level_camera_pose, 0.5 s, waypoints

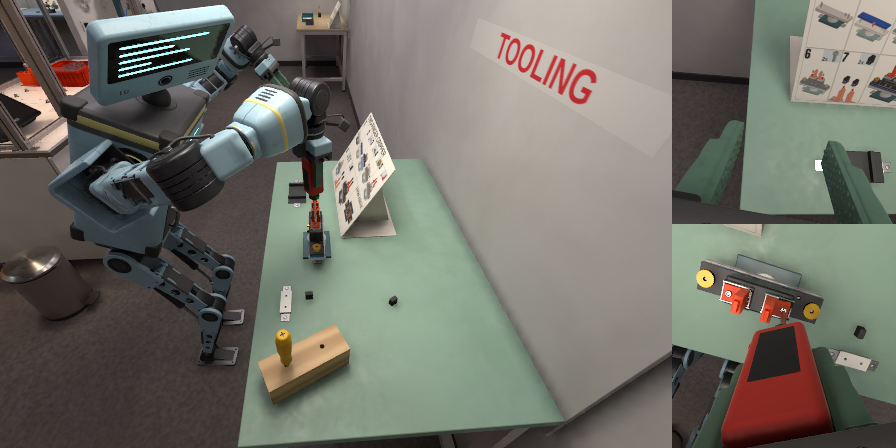R -55 449 691, 0 100 0, 56 0 -83, 42. L -185 403 1236, 65 76 -6, -9 0 -100, 58. Base. Camera 1590, 1 66 75, 100 -1 0
R486612423500600500556500417042 L454601559565576494491500400058 B500500500

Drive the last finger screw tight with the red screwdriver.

R486616423500600500556500417032
